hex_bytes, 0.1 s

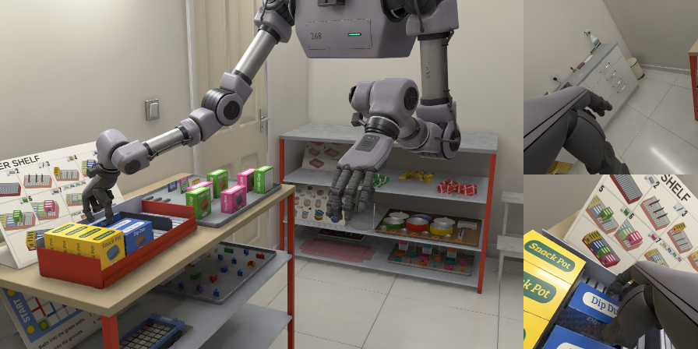R -446 450 1287, 18 98 -7, -83 18 52, 24, tips 14 20 124, 23 72 126, 5 45 63, -12 43 56, -28 40 51. L 171 289 898, 0 100 0, 72 0 70, 96, tips 15 12 123, 26 -105 124, 5 -106 125, -16 -106 122, -40 -102 103. Base. Camera 558, 0 25 97, 100 1 0

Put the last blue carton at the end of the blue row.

7FB7FD80480A8077F7C2D7FD7CE806807837808800800800800800800800800800800800800800800800000800800800800800800800800800800800800800800800800800800
